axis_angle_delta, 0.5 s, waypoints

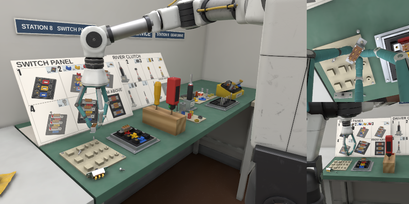R 561 -110 74, 1 1 -100, -82 -57 -2, 13, tips 0 -18 199, 6 8 197, -8 8 197. Camera 32 340 377, 52 -80 -30, -83 -55 4

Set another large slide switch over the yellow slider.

position: -8.1 -9.3 1.2; rotation: -0.01 0.02 -1.00 38.3; gripper: 0.0; thumb: 0.0 1.2 -0.3; index: -0.4 -1.0 -0.3; middle: 0.3 -0.8 -0.3
